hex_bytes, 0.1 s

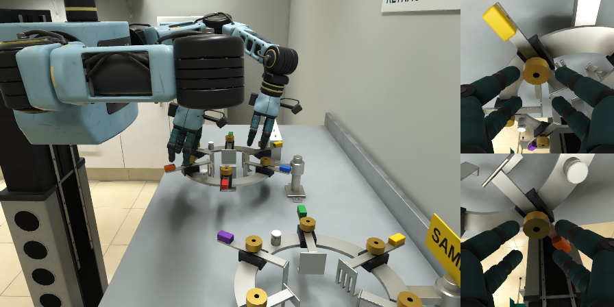R -121 316 742, -24 97 4, -17 0 -99, 34, tips 18 -25 131, 19 25 131, -19 25 131, -19 -24 131. L 74 314 844, -24 97 3, -11 0 -99, 34, tips 18 25 131, 19 -25 131, -19 -25 131, -19 25 131. Base. Camera 452, 0 39 92, 100 0 0

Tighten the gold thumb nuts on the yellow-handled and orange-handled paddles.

8038287FA7727FD5C5B1F80080080080080080080080080080080080080582A804755800547B12800800800800800800800800800800800800800800800
